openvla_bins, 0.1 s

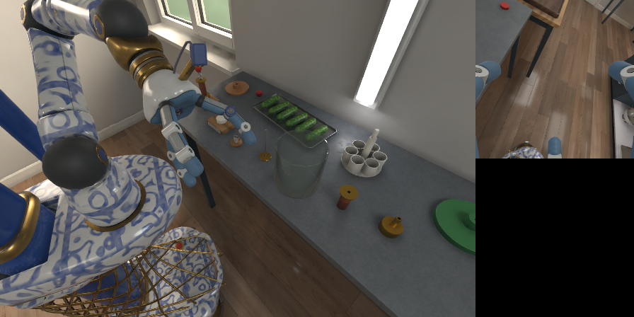R -40 3 337, 56 83 -5, -79 52 -32, 125, tips 0 -71 147, 61 35 147, -61 35 147. Base. Camera 572, -9 -66 -75

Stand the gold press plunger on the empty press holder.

135 121 134 129 116 121 198 128 130 128 126 127 128 130 127 128 128 128 128
